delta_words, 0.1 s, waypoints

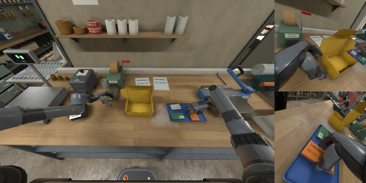R 448 650 385, 0 100 0, -100 0 1, 53, tips 17 11 123, 27 80 124, 6 80 124, -16 80 121. L -186 544 428, 77 62 -19, -24 1 -97, 58, tips 16 -9 124, 27 -84 125, 6 -84 124, -16 -84 121. Base. Head 0 46. Camera 1535, 0 72 70, 100 0 0

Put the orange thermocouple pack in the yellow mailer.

R left 10 up 68 near 2 tipaway 0 close 14t501516498i499490499m500494499r500498500 L near 1 tipleft 1 close 1t500500500i500499500m500500500r500499500 B501500500
